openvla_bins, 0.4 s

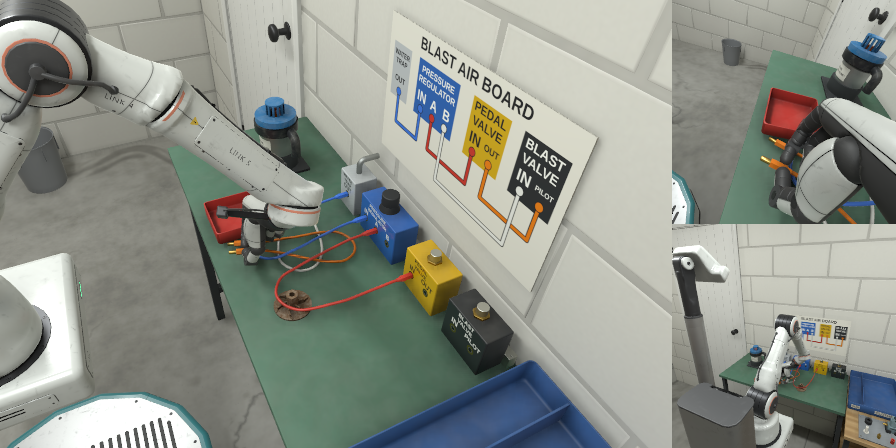R -195 63 1061, -31 74 59, -20 -66 72, 0, tips 25 52 154, 26 78 156, 9 61 93, -14 58 83, -30 58 75. Base. Camera 796, 1 -74 -67

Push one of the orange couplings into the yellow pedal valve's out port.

128 126 127 128 129 127 0 128 129 128 128 128 128 128 130 127 127 130 128 128 128 128 128 128 128
